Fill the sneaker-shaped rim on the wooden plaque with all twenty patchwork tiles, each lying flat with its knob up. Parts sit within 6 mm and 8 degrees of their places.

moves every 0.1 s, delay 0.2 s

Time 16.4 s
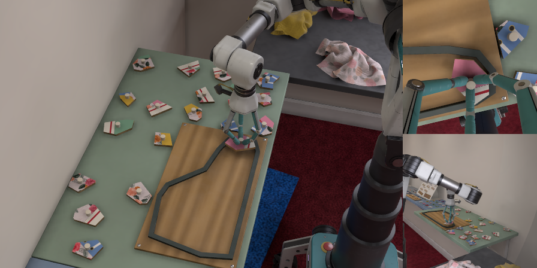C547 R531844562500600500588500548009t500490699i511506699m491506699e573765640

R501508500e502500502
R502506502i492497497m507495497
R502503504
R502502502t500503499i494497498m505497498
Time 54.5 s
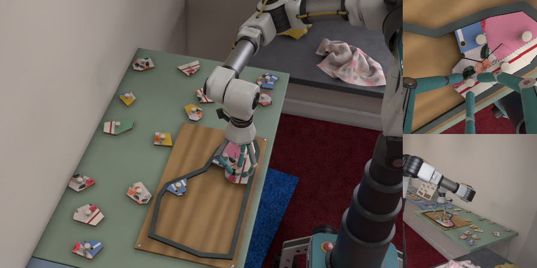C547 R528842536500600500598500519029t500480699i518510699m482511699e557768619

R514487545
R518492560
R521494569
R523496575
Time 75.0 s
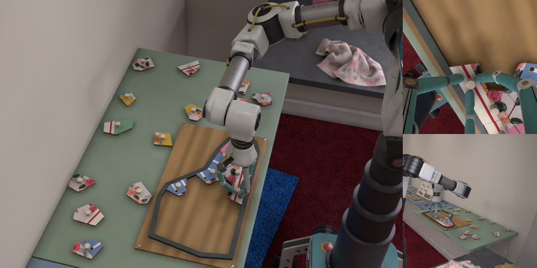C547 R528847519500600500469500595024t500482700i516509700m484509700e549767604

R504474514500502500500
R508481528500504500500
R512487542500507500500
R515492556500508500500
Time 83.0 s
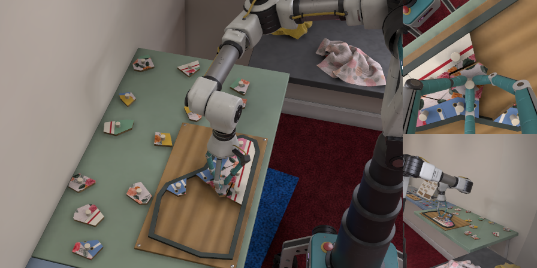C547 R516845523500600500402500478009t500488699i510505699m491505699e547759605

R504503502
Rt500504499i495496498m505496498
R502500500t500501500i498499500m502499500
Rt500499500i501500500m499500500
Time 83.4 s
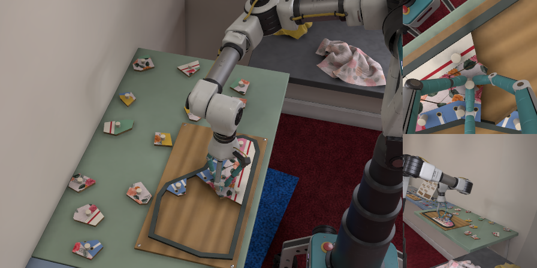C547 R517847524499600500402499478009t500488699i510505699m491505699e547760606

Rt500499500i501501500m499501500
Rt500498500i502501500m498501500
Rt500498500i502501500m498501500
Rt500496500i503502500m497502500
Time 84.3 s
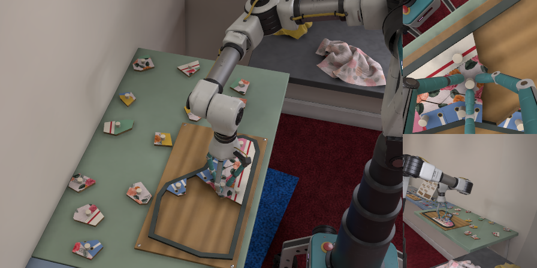C547 R517847524500600500402499478022t500482699i515509700m485509700e547760606

R501497499t500497500i503502500m497502500
R501494499
R500491499
R500491499
R501493499501500499500
R501496499
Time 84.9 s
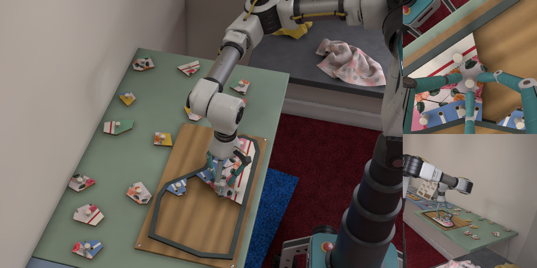C547 R517845524500600500402499478029t500479700i518510700m482511700e547759606

hold
hold
hold
R501495499e501495502
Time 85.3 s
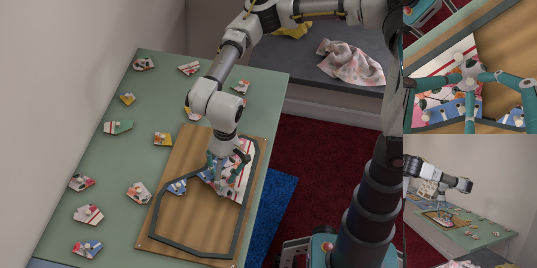C547 R517844524501600500402501478029t500479700i518511700m482511700e547758606

R501488499e500486502
R500480499e500476501
R501473499e500469501
R501467499e500464501
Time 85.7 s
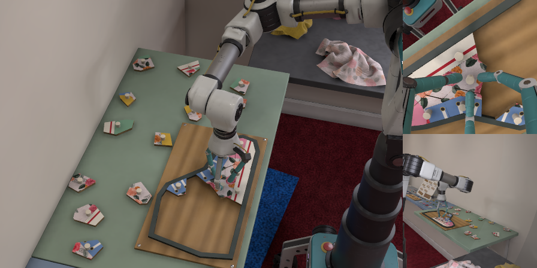C547 R517841524500600500402500478029t500479700i518511700m482511700e546755606

R501466499e500465501
R501467499e500466501
R501471499e500469501
R501473499e500471501
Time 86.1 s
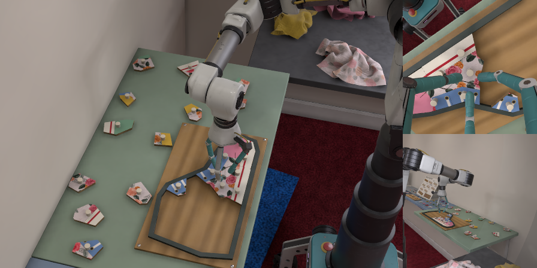C547 R517830524500600500402500478029t500479700i518511700m482511700e546743606

R501474499e500473501
R501475499e500474501
R501476499e500474501
R501476498e500475501
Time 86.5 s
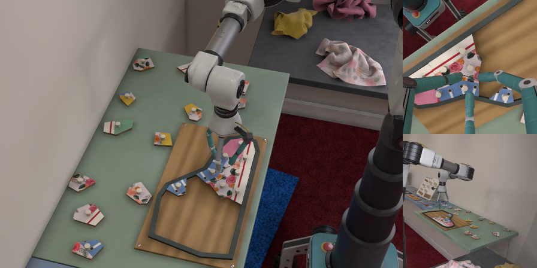C547 R517822524500600500402500478029t500479700i518511700m482511700e546733606

R501477498e500476501
R501480499e501478501
R501487499e501482500
hold
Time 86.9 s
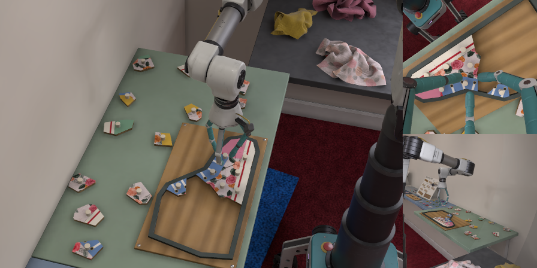C547 R517814524500600500402500478029t500479700i518511700m482511700e546725605

R501498499
hold
hold
hold
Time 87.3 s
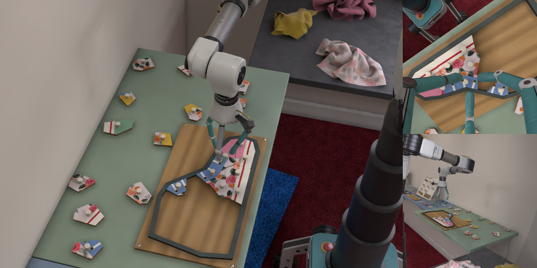C547 R517813524501600500402501478029t500479700i518511700m482511700e546722605

B502503504
B508509514
B515519528
R498500495500500500500 B521529541
B527538553
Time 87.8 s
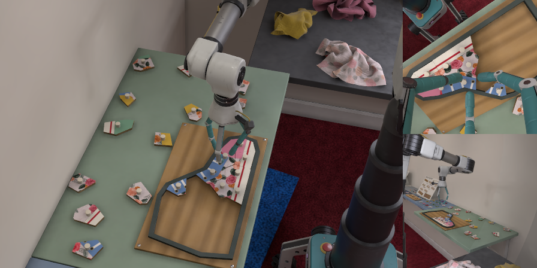C547 R514812517500600500403500474029t500479700i518511700m482511700e539722598

B532545563
B536550570
B537552574
B538552576
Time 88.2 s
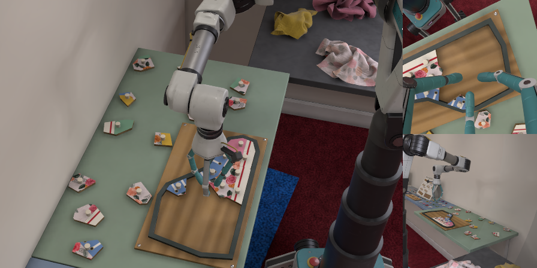C547 R501813478500600500409500458029t500479700i518511700m482511700e512722562

B537551574
B535547570
B532541562
B527534552
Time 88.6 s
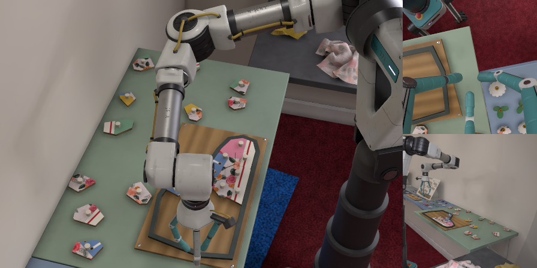C547 R498813434500600501419500441029t500479700i518511700m482511700e489722517

B521527540
B514520527
B506511513
hold
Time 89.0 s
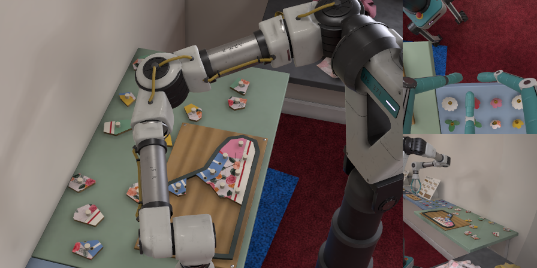C547 R498813405500600500428500430029t500479700i518511700m482511700e479722490

hold
hold
hold
hold
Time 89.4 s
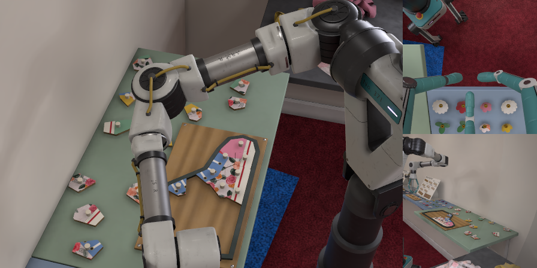C547 R499813402500600500429500429029t500479700i518511700m482511700e479722488

hold
R501500506500502500500
R499502515500505500500
R496505533500509500500
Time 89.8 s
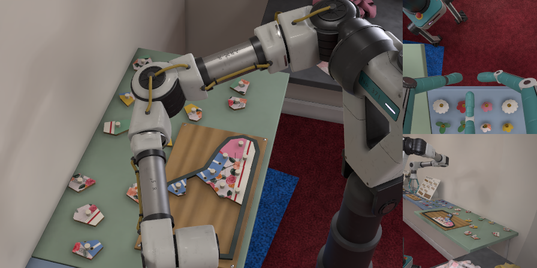C547 R499813402500600500429500429029t500479700i518511700m482511700e480722487

R494507549500513500500
R491510565500517500500
R489511576500520500500
R488513582501522500500
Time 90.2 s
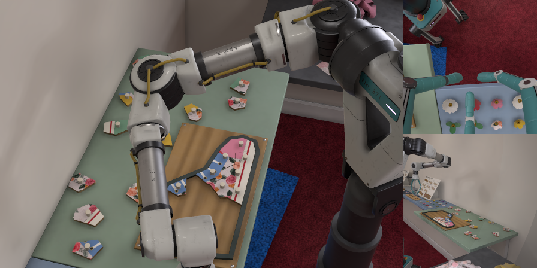C547 R497815414500600500422500437029t500479700i518511700m482511700e478722502

R489513583501523500500
R489513583501523500500
R489513583501523500500
R488513584501523500500
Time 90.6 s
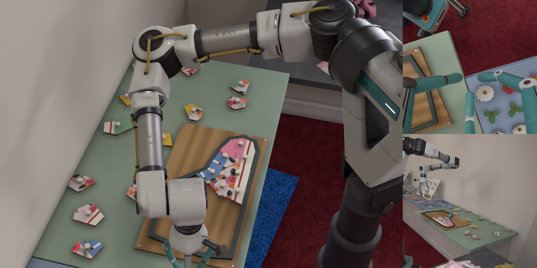C547 R492820445500600500407500462029t500479700i518511700m482511700e480722529

R488513583500523500500
R488513583500523500500
R489513583500523500500
R489513583501522500500
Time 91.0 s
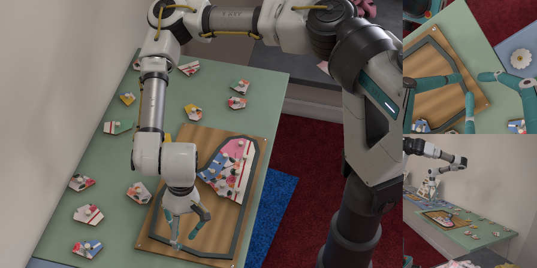C547 R488824470500600500401500485029t500479700i518511700m482511700e491719556

R488512584501523500500
R488513584501523500500
R488512584500523500500
R488513583500522500500
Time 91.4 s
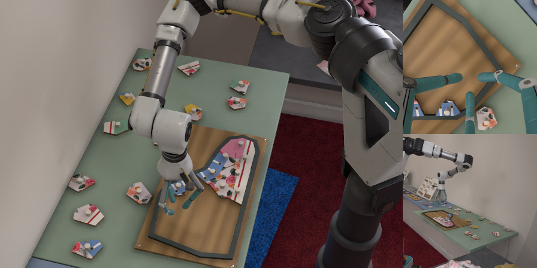C547 R484829498500600500401500512029t500479700i518511700m482511700e505714576

R488512584500522500500
R488512584501523501500
R488511584501523501500
R488508583501523501500
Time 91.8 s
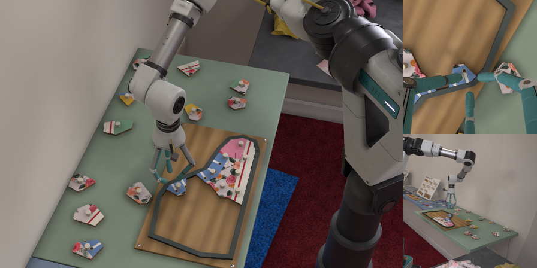C547 R480834527501600500407501538029t500479700i518511700m482511700e519707588

R488505582500522500500
R489502575500520501500
R491502565500518501500
R494507548500513501500
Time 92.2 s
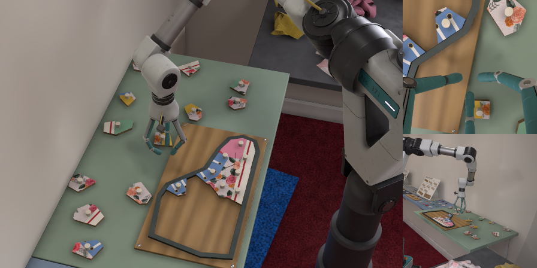C547 R476837555501600500421501561029t500479700i518511700m482511700e528701594

R496513531500509500500
R498517515
R500515506
R501509501
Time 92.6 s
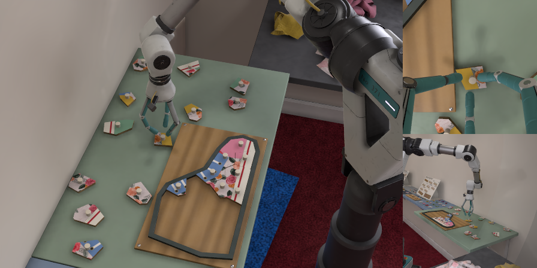C547 R473841572501600499431501572029t500479700i518511700m482511700e529701594

R502504499501500501500
hold
hold
hold
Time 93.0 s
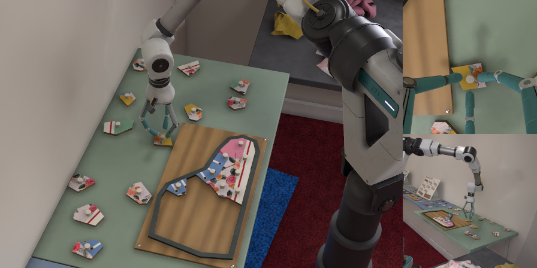C547 R473844572500600500431500573029t500479700i518511700m482511700e527703593

hold
hold
R502498498
R502497498
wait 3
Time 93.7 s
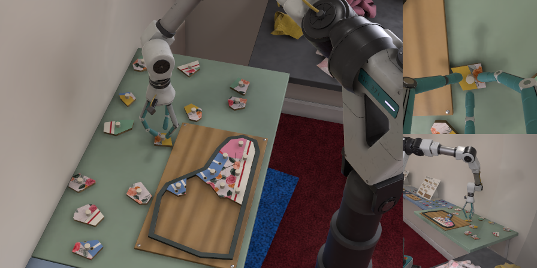C547 R473844572500600500431500573029t500479700i518511700m482511700e528703593

R501505499
R501512500i499499500m501499500
R501515500t500505499i493496498m507496498
R501513500t500502500i498499500m502499500
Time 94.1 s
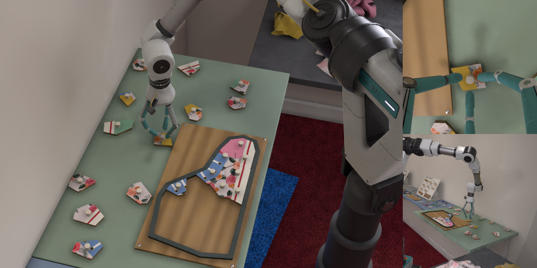C547 R473845572500600500431500573029t500479700i518510700m482511700e527704593

R502508499t500504499i495497498m505497498
R502503499t500499501i503501501m498501501
R502500499
Ri503502501
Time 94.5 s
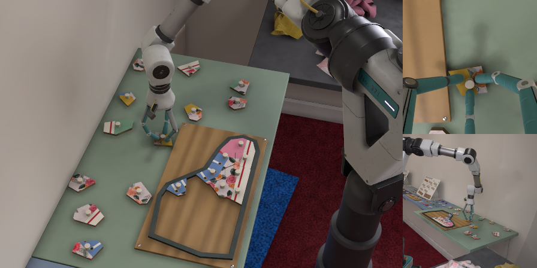C547 R473849572500600500431500573019t500483699i513508699m487508698e525706592

Rt500505500i496498500m504498500
Rt500506500
Rt500506500m505497500
Rt500506500i496498500m504497500
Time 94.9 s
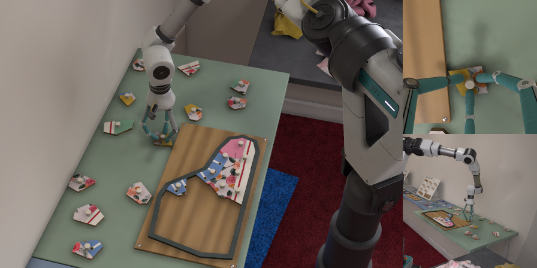C547 R473849572500600500431500573014t500487700i512507699m488507699e525706592

Rt500506500i496498500m504498500
Rt500501500i499500500m501500500
Rt500505498i495496498m506496498
Rt500506497i492495496m508495496
Rt500507497m509494496
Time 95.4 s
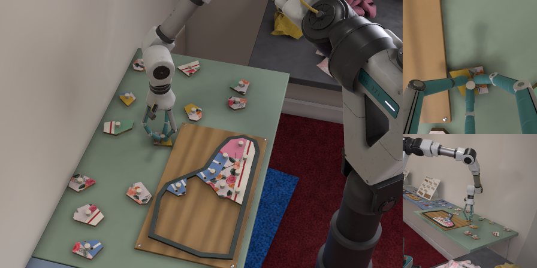C547 R473849572500600500431500573011t500489700i511507700m490506700e525706592

Ri492495497
Rm508495497
hold
hold
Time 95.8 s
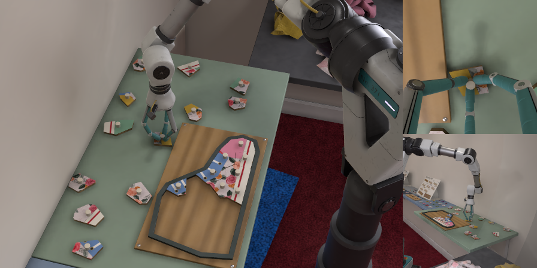C547 R473849572500600500431500573009t500490699i511506699m491506699e525706592

R502488499
R502477498500501500500
R502468495500505500500
R502467489500511500500
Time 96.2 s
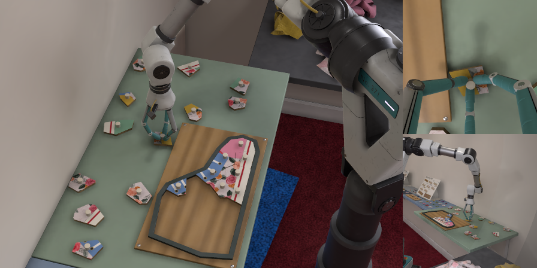C547 R473845572500600500432500573009t500490699i511506699m491506699e526704593

R502471479500523500500
R503478470500534500500
R503485461500545500500
R504491454500553500500
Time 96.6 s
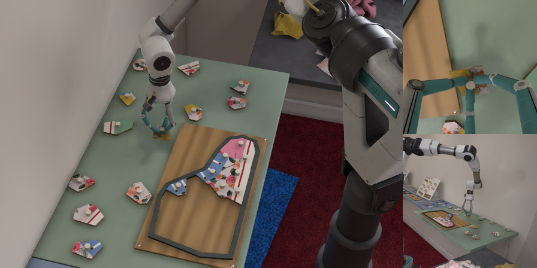C547 R473837567500600500449500586009t500490699i511506699m491506699e529700594

R504494450499557500500
R504496449500559500500
R504496449500559500500
R504496449500560500500
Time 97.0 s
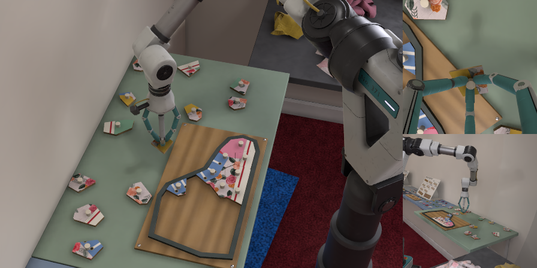C547 R474835551500600500510500600009t500490699i511506699m491506699e526702593

R504497449500560500500
R504497449500560500500
R504498450500560500500e478514484
R504498449500559500500
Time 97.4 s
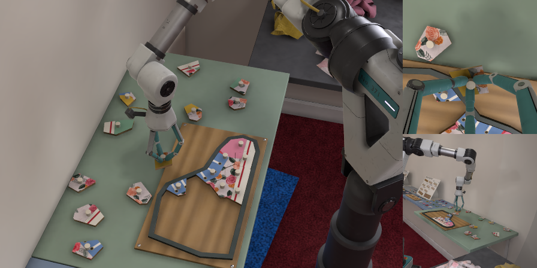C547 R475834532500600500577500564009t500490699i511506699m491506699e520707589

R504499450500559500500
R504499449500559500500
R504500450500560500500
R504500450500560500500
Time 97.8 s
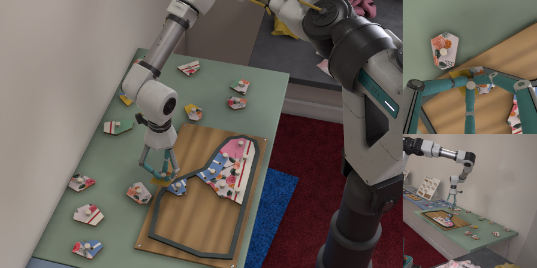C547 R475834517500600500600500509009t500490699i511506699m491506699e512713582

R504501449500560500500
R505501450500559500500e479520473
R504501454500554500500e481518474
R503502461500546500500e484515477
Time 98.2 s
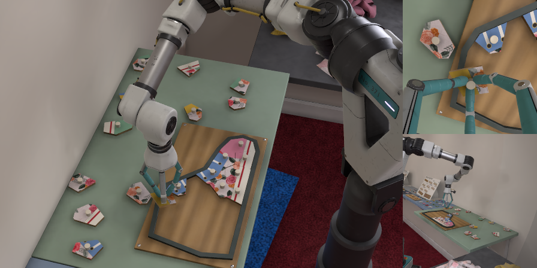C547 R476835501500600500582500443009t500490699i511506699m491506699e504720573

R503507472500534500500
R502512481500523500500t500506499i491496497m509496497
R502517490500513500500
R502518495
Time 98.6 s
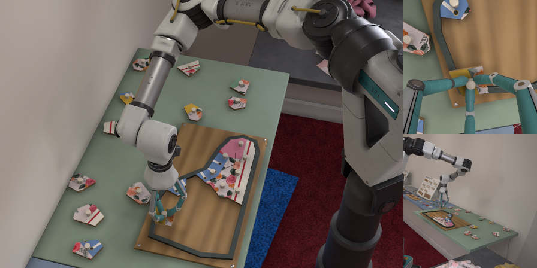C547 R477837490500600500549500413009t500490699i511506699m491506699e499725566

R501513499
hold
R502502500500500501500
R502500500
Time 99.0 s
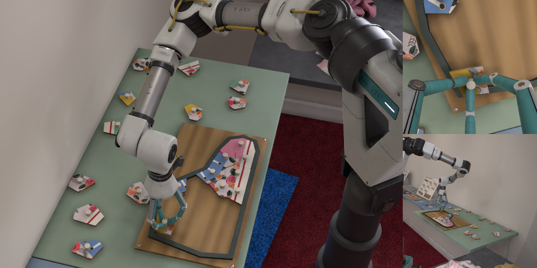C547 R477843489501600500545500411009t500491700i511507699m491506700e499728564

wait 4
R501498500
hold
R501499500
R501499500
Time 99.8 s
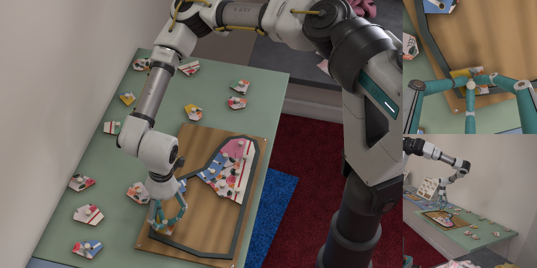C547 R477843489500600500545500411009t500491700i511507699m491506700e499728564

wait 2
R501501500500501500500
R500504500500503500500
R500507500
R500509500
R500508499
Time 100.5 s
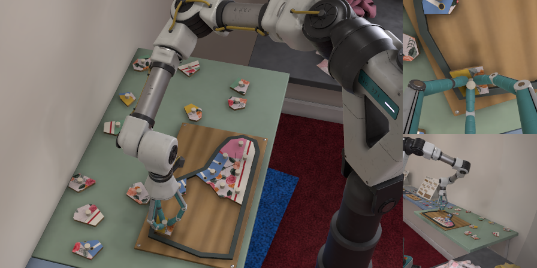C547 R476845489500600500543500410009t500491700i511507699m491506700e499729564

R500505498
R499503498
Rt500504499i494496498m506497498
Rt500501499i498499499m502499499
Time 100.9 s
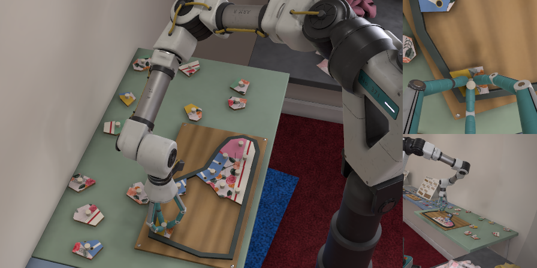C547 R476847489500600500543500409009t500491700i511507699m491506700e499730563

Rt500499500i501500500m499500500
Rt500498500i501501500m499501500
Rt500498500i501501500m498501500
Rt500497500i501501500m497501500
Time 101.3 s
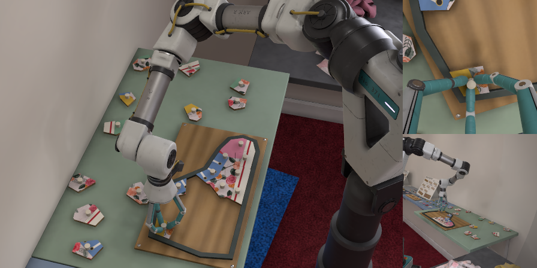C547 R475847489500600500543500410013t500489700i513508700m490507700e499730562

Rt500493500i504503500m495503500
Ri505502500m496502500
Ri503501500
Ri500499500m499500500
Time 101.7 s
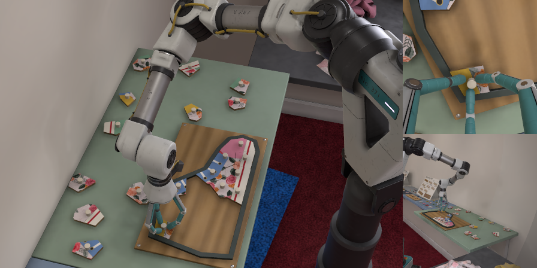C547 R475847489500600500543500410023t500483700i516510700m485509700e499730562

Ri498499500
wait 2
R502489499t500497500i502501500m497501500
R500480499
R495472497
R487473495
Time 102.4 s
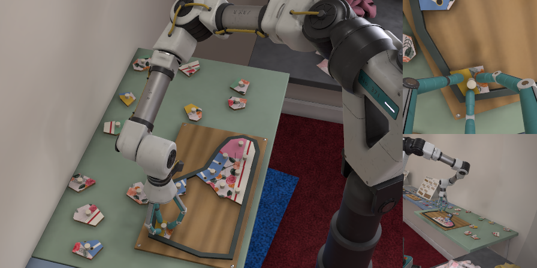C547 R476846489500600500543500410026t500480700i517510700m483510700e499729563

R472479491
R458487487e487498483
R443492482
R434495478
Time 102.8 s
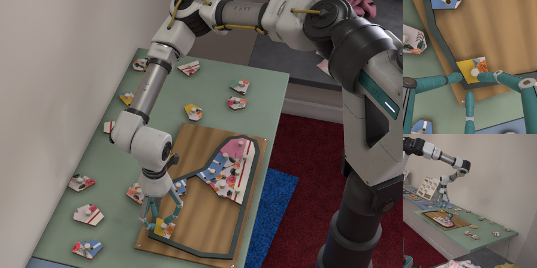C547 R470838487500600500543500410029t500479700i518510700m482510700e497727561

R428496477
R429498477
R435498479
R445501482
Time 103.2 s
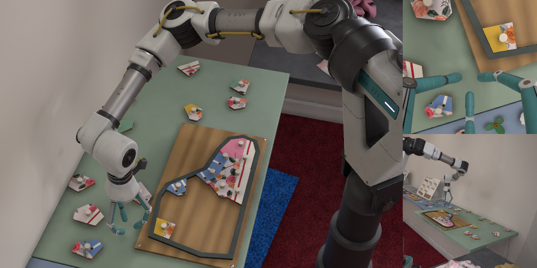C547 R447837480501600500543500410029t500479700i518510700m482510700e489730548

R459508487
R474515491
R487518496
R496515499
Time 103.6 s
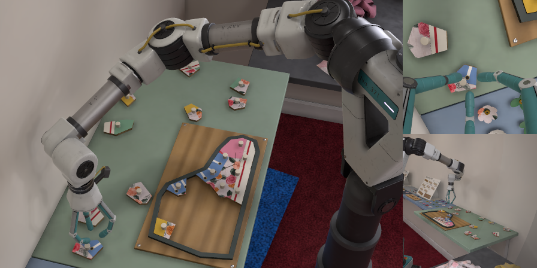C547 R428839474501600500543500410029t500479700i518510700m482510700e485733534

R499509500
hold
hold
hold
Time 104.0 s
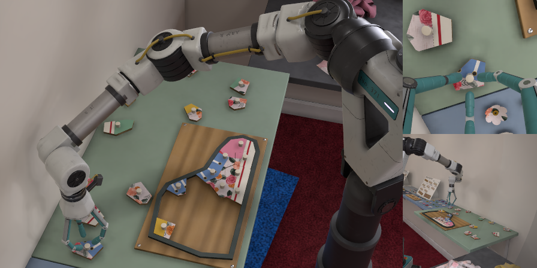C547 R426843474500600500543500410029t500479700i518510700m482510700e485735531

hold
R503505500
R503512500t500502500i499499500m501500500
R503515499t500506498i493496498m506496498
R502513499t500502500i499499500m502499500
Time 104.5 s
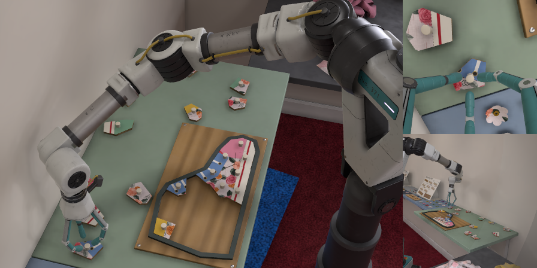C547 R426845474500600500543500410029t500479700i518510700m482510700e485736531

R502508500
hold
Ri501501500
hold
